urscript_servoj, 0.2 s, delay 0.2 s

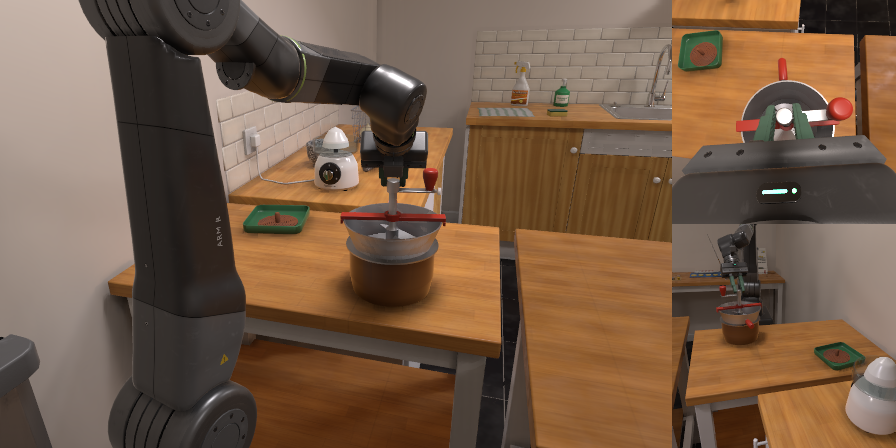R joints 11 14 85 23 45 -35, 585 -105 1134, 64 15 -75, 22 -98 0, 23. Torso joints 421. Base. Camera -251 -302 1398, 86 33 -38, 34 -94 -2
servoj([0.1991, 0.2442, 1.4801, 0.4001, 0.7807, -0.6147])
rq_move(201)
set_torso([0.421])
set_base([0.000, 0.000, 0.0000])

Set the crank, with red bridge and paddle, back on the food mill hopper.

servoj([0.2009, 0.2712, 1.5352, 0.4357, 0.7073, -0.6649])
rq_move(216)
set_base([0.000, 0.000, -0.0001])
